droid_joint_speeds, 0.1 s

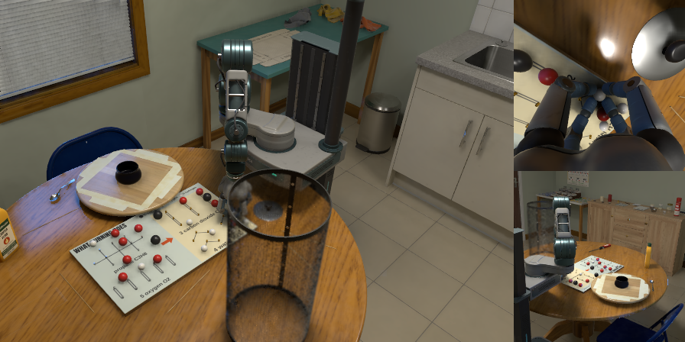R joints 72 -117 33 131 0 16 -31, 313 46 33, 0 1 -100, 23 97 1, 20, tips 0 -20 156, 20 0 156, 0 19 156, -19 0 156. Torso joints 597. Base. Camera 1195 873 1135, -61 -51 -60, -67 74 5

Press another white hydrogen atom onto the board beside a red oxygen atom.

[0.00, 0.00, -0.31, 0.09, 0.00, 0.22, 0.00, 0.88, 0.000, 0.000, 0.000, 0.000, 0.000, 0.000, 0.000, 0.000, 0.000, 0.000, 0.000, 0.000, 0.000, 0.000, 0.000, 0.00]
